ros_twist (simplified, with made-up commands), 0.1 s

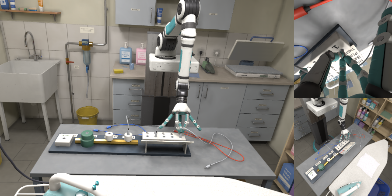R 529 62 83, 58 -3 -82, 82 -4 58, 6, tips 0 -10 147, 113 -37 129, 7 9 147, -8 9 147, -109 -36 132. Base. Camera 1527 -186 706, -91 5 -40, 3 100 6

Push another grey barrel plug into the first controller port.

twist: {linear: {x: -0.005, y: 0.000, z: -0.015}, angular: {x: 0.00, y: 0.00, z: 0.00}}
gripper: {position: 0.006}
thumb: {thumb_x: 0.000, thumb_y: 0.000, thumb_z: 0.000}
index: {index_x: 0.000, index_y: 0.000, index_z: 0.000}
middle: {middle_x: 0.000, middle_y: 0.000, middle_z: 0.000}
ring: {ring_x: 0.000, ring_y: 0.000, ring_z: 0.000}
little: {little_x: 0.000, little_y: 0.000, little_z: 0.000}
cmd_vel: {linear: {x: 0.000, y: 0.000}, angular: {z: 0.00}}
